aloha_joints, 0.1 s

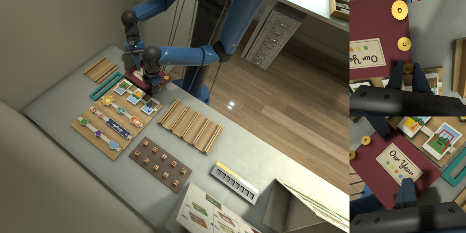R joints -1 -28 122 25 -77 121, 319 -117 43, 27 42 -87, 85 -53 0, 0. L joints -32 -3 107 0 -103 17, 365 41 40, 0 0 -100, 24 97 0, 24. Torso joints 726. Base. Camera 729 433 788, -39 -25 -89, -67 74 8
[-0.550, -0.056, 1.860, 0.000, -1.801, 0.304, 0.25, -0.024, -0.495, 2.129, 0.442, -1.349, 2.112, 0.00, 0.726, 0.000, 0.000, 0.000]

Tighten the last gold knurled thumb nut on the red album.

[-0.547, -0.056, 1.864, 0.002, -1.805, -0.204, 0.00, -0.028, -0.493, 2.114, 0.440, -1.340, 2.113, 0.00, 0.726, 0.000, 0.000, 0.000]
